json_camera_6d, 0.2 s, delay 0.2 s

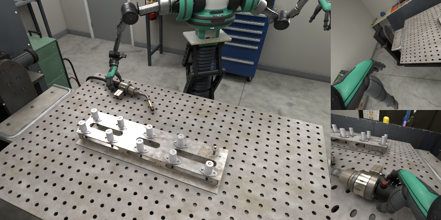R -316 -158 1568, 37 87 33, -51 49 -71, 68, tips 15 7 124, 20 92 125, 4 87 125, -12 88 122, -28 89 109. L 832 -468 1267, 0 77 64, -24 -62 74, 96, tips 15 12 123, 21 -106 124, 4 -106 125, -13 -107 122, -28 -104 102. Base. Camera 916, 0 -77 -64
{"right": {"position": [-0.316, -0.158, 1.568], "rotation": [0.779, -0.095, -0.620, -0.507, 0.487, -0.711], "gripper": 0.068, "thumb": [0.015, 0.007, 0.124], "index": [0.020, 0.092, 0.125], "middle": [0.004, 0.087, 0.125], "ring": [-0.012, 0.088, 0.122], "little": [-0.028, 0.089, 0.109]}, "left": {"position": [0.832, -0.468, 1.267], "rotation": [-0.970, 0.153, -0.186, -0.241, -0.624, 0.743], "gripper": 0.096, "thumb": [0.015, 0.012, 0.123], "index": [0.021, -0.106, 0.124], "middle": [0.004, -0.106, 0.125], "ring": [-0.013, -0.107, 0.122], "little": [-0.028, -0.104, 0.102]}, "base": [0.000, 0.000, 0.000]}

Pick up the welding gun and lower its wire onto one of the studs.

{"right": {"position": [-0.313, -0.154, 1.571], "rotation": [0.778, -0.095, -0.621, -0.504, 0.494, -0.708], "gripper": 0.045, "thumb": [0.015, 0.022, 0.124], "index": [0.021, 0.090, 0.125], "middle": [0.004, 0.072, 0.125], "ring": [-0.012, 0.073, 0.122], "little": [-0.028, 0.078, 0.109]}, "left": {"position": [0.832, -0.467, 1.267], "rotation": [-0.970, 0.154, -0.186, -0.241, -0.625, 0.743], "gripper": 0.096, "thumb": [0.015, 0.012, 0.123], "index": [0.021, -0.106, 0.124], "middle": [0.004, -0.106, 0.125], "ring": [-0.013, -0.107, 0.122], "little": [-0.028, -0.104, 0.102]}, "base": [0.000, 0.000, 0.000]}
